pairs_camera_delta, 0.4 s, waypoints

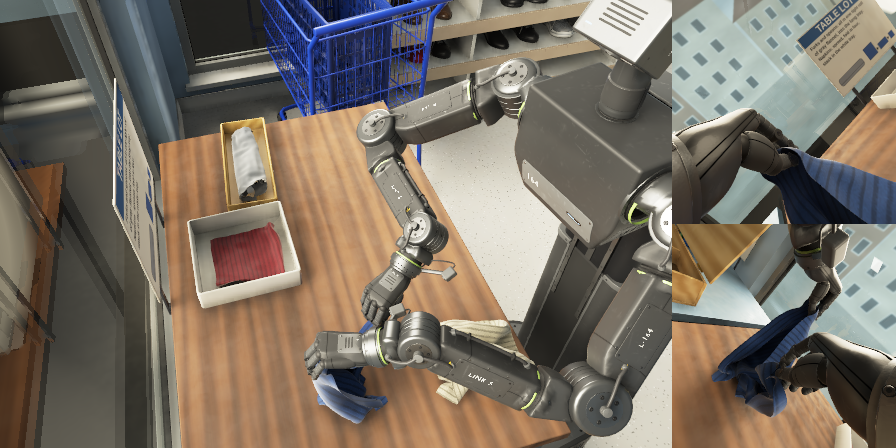R 89 198 1096, -16 80 57, -68 33 -66, 0, tips 15 46 102, 18 56 105, 3 37 104, -11 42 102, -23 43 92. L -37 239 965, -49 57 66, 87 36 34, 0, tips 15 -31 105, 22 -40 105, 3 -40 107, -11 -39 102, -23 -40 92. Base. Camera 1906, -3 -67 -74

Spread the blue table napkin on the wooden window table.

R: position x=-7 y=-37 z=-12 rotation rx=-2.9 ry=-4.2 rz=-1.2 thumb thumb_x=+0 thumb_y=+14 thumb_z=-7 index index_x=+0 index_y=-11 index_z=-3 middle middle_x=+0 middle_y=-2 middle_z=-2 ring ring_x=+0 ring_y=+0 ring_z=+0 little little_x=+0 little_y=+0 little_z=+0 | L: position x=+1 y=-6 z=-11 rotation rx=-0.1 ry=-2.0 rz=-1.4 thumb thumb_x=+0 thumb_y=-24 thumb_z=-11 index index_x=-6 index_y=+11 index_z=-5 middle middle_x=+1 middle_y=+8 middle_z=-5 ring ring_x=+0 ring_y=+0 ring_z=+0 little little_x=+0 little_y=+0 little_z=+0 | base forward=+0 left=+0 turn_left=+0.0
